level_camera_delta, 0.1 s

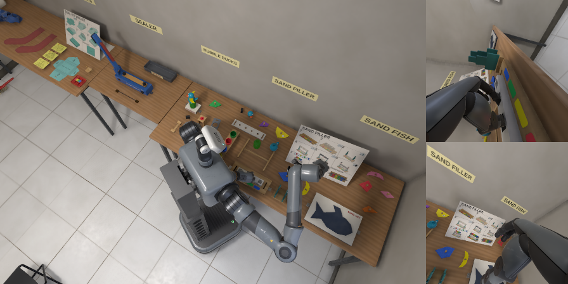R 430 1300 495, 0 100 0, 78 0 62, 81, tips 17 -2 124, 28 94 125, 6 95 125, -13 40 67. L 163 1754 652, 34 75 57, -92 13 37, 10, tips 17 -28 124, 25 -65 125, 6 -45 63, -14 -43 57. Base. Camera 1798, -4 89 46, 100 5 0

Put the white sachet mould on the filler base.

R488539504499473501480t500510500i499488500m500488500r500501501 L500500500500500500502t500501500i500500500m500500500r500500500 B500500500
